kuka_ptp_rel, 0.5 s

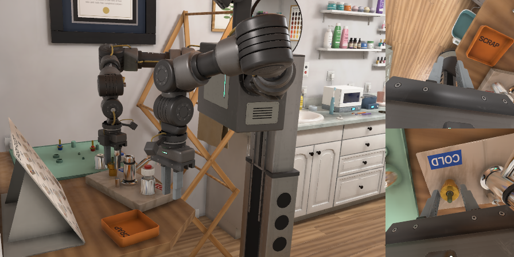R joints 93 16 -109 105 -72 -2 149, 476 -118 77, 0 0 -100, -48 88 0, 45. L joints 121 56 -130 129 -69 5 3, 401 375 165, 0 0 -100, 43 -90 0, 28. Torso joints 784. Base. Camera 663 1221 550, -34 -91 -24, -94 34 3

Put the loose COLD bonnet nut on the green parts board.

R: PTP_REL {A1 0.05, A2 -0.02, A3 -0.10, A4 -0.01, A5 0.07, A6 0.02, A7 -0.98}
R: GRIP(26.0)
